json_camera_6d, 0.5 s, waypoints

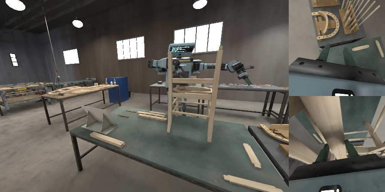R 402 -151 1138, 32 94 -8, 46 -8 89, 51. L 1017 -117 1065, 39 89 -25, -78 17 -60, 43. Base. Camera 1248, -4 -97 -24
{"right": {"position": [0.402, -0.151, 1.138], "rotation": [-0.829, 0.321, 0.457, 0.457, -0.079, 0.886], "gripper": 0.051}, "left": {"position": [1.017, -0.117, 1.065], "rotation": [0.491, -0.423, -0.762, -0.781, 0.174, -0.600], "gripper": 0.043}, "base": [0.000, 0.000, 0.000]}

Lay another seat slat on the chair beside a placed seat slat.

{"right": {"position": [0.482, -0.109, 1.122], "rotation": [-0.828, 0.325, 0.456, 0.458, -0.077, 0.886], "gripper": 0.041}, "left": {"position": [1.017, -0.118, 1.065], "rotation": [0.491, -0.424, -0.761, -0.781, 0.173, -0.600], "gripper": 0.043}, "base": [0.000, 0.000, 0.000]}
